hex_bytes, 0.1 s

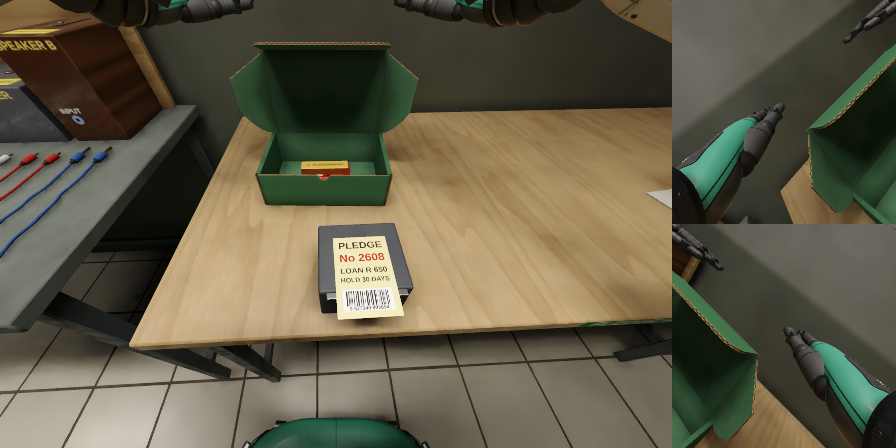R 150 107 500, -22 84 49, -34 -54 77, 29, tips 56 104 74, 27 143 97, 5 154 102, -18 145 98, -40 122 85. L -191 109 499, 21 85 49, -34 53 -78, 30, tips 56 -104 75, 27 -143 97, 4 -153 102, -17 -145 98, -40 -123 85. Base. Head 0 30. Camera 337, 0 76 65, 100 0 0

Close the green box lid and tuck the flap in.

800800800800800800B288008008008008008008008008008008008008008008008008008008008008008FD8779298BB7EC86A85E80088686680E85084B80E81281C800800800800800
